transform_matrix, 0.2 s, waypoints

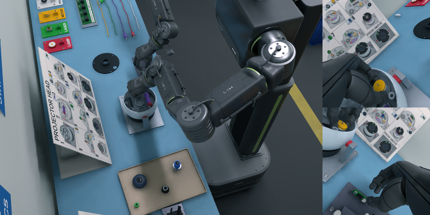R 403 -168 63, 7 0 -100, 100 1 7, 12, tips 13 27 104, 20 51 105, 6 52 105, -9 34 55, -18 33 50. L 466 -31 86, -2 -15 -99, -99 17 0, 10, tips 13 -23 104, 13 -53 106, 5 -38 52, -9 -36 47, -18 -35 43. Base. Camera 598 774 1202, -15 -53 -83, -96 28 0
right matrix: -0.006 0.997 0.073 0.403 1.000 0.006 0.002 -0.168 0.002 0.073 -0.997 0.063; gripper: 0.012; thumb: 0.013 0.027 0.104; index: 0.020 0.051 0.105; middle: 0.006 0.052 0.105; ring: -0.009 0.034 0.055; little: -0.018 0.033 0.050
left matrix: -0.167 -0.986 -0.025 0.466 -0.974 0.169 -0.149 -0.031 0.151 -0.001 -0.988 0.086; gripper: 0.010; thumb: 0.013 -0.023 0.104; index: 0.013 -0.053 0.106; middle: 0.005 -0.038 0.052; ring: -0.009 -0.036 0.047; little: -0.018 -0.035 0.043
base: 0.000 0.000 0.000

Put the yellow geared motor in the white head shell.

right thumb: 0.012 0.026 0.104; index: 0.020 0.051 0.106
left matrix: -0.168 -0.985 -0.025 0.465 -0.974 0.170 -0.150 -0.031 0.152 -0.001 -0.988 0.082; gripper: 0.000; thumb: 0.014 -0.035 0.101; index: 0.015 -0.042 0.103; ring: -0.009 -0.036 0.046
